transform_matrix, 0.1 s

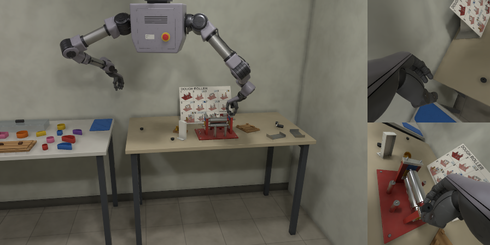R 297 -436 164, 1 2 -100, 51 86 2, 18, tips 14 30 124, 22 62 125, 5 63 125, -12 43 56, -28 40 51. L 318 385 311, 1 0 -100, -94 34 -1, 31, tips 15 -24 124, 23 -70 125, 5 -70 125, -13 -70 121, -33 -71 109. Base. Camera -1744 -383 822, 93 13 -34, 14 -99 0
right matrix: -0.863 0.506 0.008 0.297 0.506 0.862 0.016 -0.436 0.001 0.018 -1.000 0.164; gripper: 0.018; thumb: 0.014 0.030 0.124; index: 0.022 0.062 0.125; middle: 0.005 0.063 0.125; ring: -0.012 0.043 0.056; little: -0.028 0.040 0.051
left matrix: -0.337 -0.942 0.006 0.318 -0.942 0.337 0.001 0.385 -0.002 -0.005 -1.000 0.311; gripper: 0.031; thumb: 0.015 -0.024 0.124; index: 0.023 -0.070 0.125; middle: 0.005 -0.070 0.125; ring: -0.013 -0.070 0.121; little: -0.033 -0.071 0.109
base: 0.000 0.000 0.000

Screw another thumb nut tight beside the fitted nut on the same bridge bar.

right matrix: -0.546 0.837 0.023 0.298 0.838 0.546 0.009 -0.435 -0.005 0.024 -1.000 0.163; gripper: 0.003; thumb: 0.016 0.046 0.119; index: 0.021 0.053 0.123; middle: 0.005 0.055 0.122; ring: -0.012 0.042 0.056; little: -0.027 0.039 0.052
left matrix: -0.336 -0.942 0.007 0.318 -0.942 0.336 0.003 0.385 -0.005 -0.005 -1.000 0.311; index: 0.022 -0.070 0.125; middle: 0.005 -0.069 0.125; ring: -0.012 -0.070 0.121
